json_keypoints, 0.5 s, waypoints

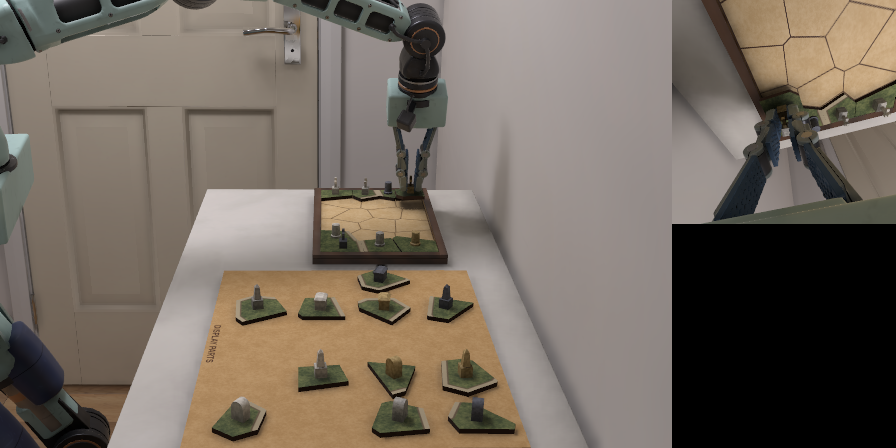R 721 188 63, 5 30 -95, -98 18 0, 11. Base. Camera 331 -1270 553, 16 92 -36, 99 -17 1
{"arm": {"points": [714.9, 151.8, 177.0, 736.5, 185.3, 62.7, 705.6, 190.9, 62.8]}, "base": [0.0, 0.0, 0.000]}

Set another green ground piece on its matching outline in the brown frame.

{"arm": {"points": [713.9, 153.7, 169.4, 735.2, 187.1, 55.2, 707.5, 192.7, 55.2]}, "base": [-0.1, -0.2, 0.000]}
